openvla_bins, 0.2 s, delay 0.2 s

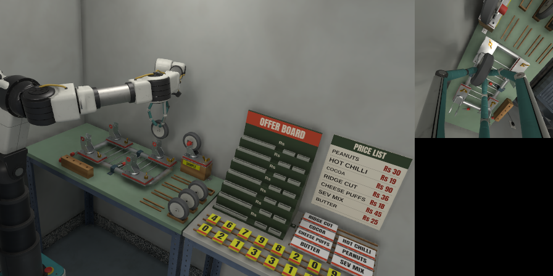R -240 -69 1717, -13 88 45, -48 34 -81, 22, tips 0 -24 200, 11 9 198, -12 9 198. Base. Camera 981, 13 -88 -45

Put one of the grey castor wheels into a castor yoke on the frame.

128 131 129 128 128 128 11 128 128 128 128 128 128 128 128 128 128 128 128
